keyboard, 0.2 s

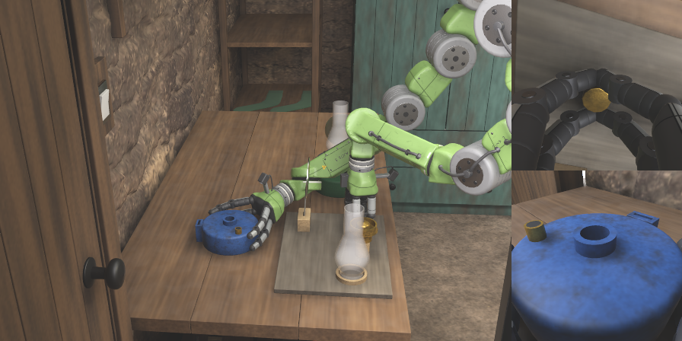R -78 796 1350, -76 21 -62, -64 0 77, 126, tips 19 -76 145, 18 75 146, -18 73 146, -18 -75 146. L 231 792 1359, 0 100 0, 12 0 -99, 0, tips 19 4 146, 18 -5 146, -18 -5 146, -18 5 146. Base. Camera 825, -1 43 90, 100 3 0

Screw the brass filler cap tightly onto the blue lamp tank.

R> x6 thumb 0 2 0 index 0 -4 0 middle 0 -4 0 ring 0 3 0 L> a3 r33 s2 q2
